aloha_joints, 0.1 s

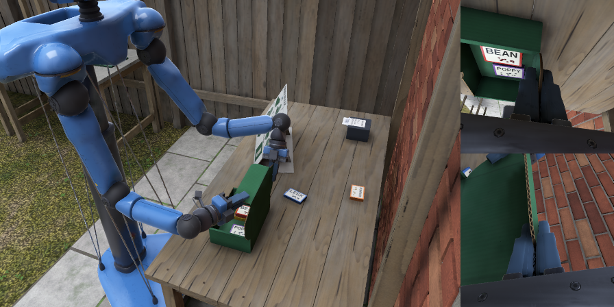R joints 7 9 89 85 -71 14, 590 -66 232, 45 89 -4, 9 0 100, 7. L joints 7 29 77 31 -105 -86, 607 173 146, 3 -50 -87, 100 6 1, 7. Torso joints 705. Base. Camera 968 -911 1057, -37 74 -57, 91 42 -4
[0.129, 0.504, 1.342, 0.540, -1.839, -1.495, 0.07, 0.120, 0.155, 1.553, 1.475, -1.235, 0.241, 0.07, 0.705, 0.000, 0.000, 0.000]

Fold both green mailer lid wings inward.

[0.130, 0.509, 1.332, 0.545, -1.841, -1.493, 0.04, 0.120, 0.161, 1.445, 1.630, -1.225, -0.102, 0.05, 0.705, 0.000, 0.000, 0.000]
